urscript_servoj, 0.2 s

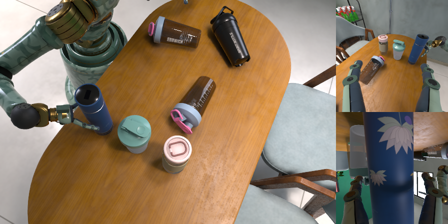R joints 139 136 -102 121 134 -66 -149, 302 -358 121, 73 61 -32, -64 76 -1, 83, tips 0 -50 96, 0 49 96. L joints 103 26 -36 126 -98 75 -61, 375 -49 310, 33 -87 -37, -93 -36 -1, 83, tips 0 50 96, 0 -49 97. Torso joints 57. Camera 597 -544 794, -14 39 -91, 90 44 4
servoj([2.4289, 2.3759, -1.7823, 2.1148, 2.3449, -1.1465, -2.5952]) # right
rq_move(0) # right
set_thumb([0.000, -0.050, 0.096]) # right
set_index([0.000, 0.049, 0.096]) # right
servoj([1.7997, 0.4561, -0.6296, 2.2026, -1.7075, 1.3039, -1.0579]) # left
rq_move(0) # left
set_thumb([0.000, 0.050, 0.096]) # left
set_index([0.000, -0.049, 0.097]) # left
set_torso([0.057])

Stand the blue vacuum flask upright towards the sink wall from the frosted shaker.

servoj([2.4232, 2.3908, -1.7539, 2.0937, 2.3594, -1.1892, -2.6054]) # right
rq_move(1) # right
set_thumb([0.000, -0.051, 0.096]) # right
set_index([0.000, 0.050, 0.096]) # right
